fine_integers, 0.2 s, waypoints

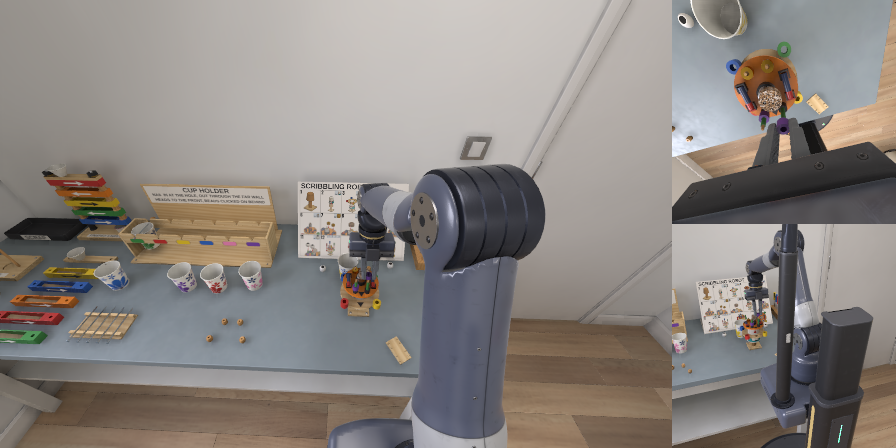R 472 87 975, -19 -1 -98, 1 -100 1, 17. Base. Camera 26 158 1528, 76 3 -65, 5 -100 0
47162,8744,97493,31185,214,-3014,1657,0,0,0

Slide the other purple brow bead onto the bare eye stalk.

46861,8782,97328,31203,79,-3050,0,57,-29,8
